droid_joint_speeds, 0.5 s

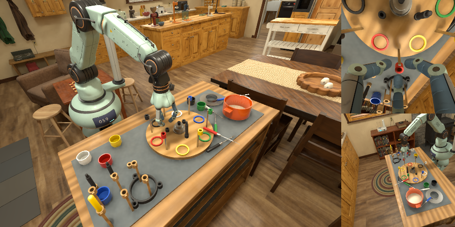R joints -14 30 82 -2 60 20, 539 132 199, 1 1 -100, 100 -9 1, 28, tips 0 -22 146, 19 11 146, -19 11 146. Torso joints 284. Base. Camera 973 -177 639, -62 49 -61, 65 75 -6

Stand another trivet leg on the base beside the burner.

[0.43, -0.08, 0.22, 0.05, -0.14, -0.48, 0.80, 0.000, 0.000, 0.000, 0.000, 0.000, 0.000, 0.000, 0.000, 0.000, 0.000, 0.000, 0.000, 0.000]
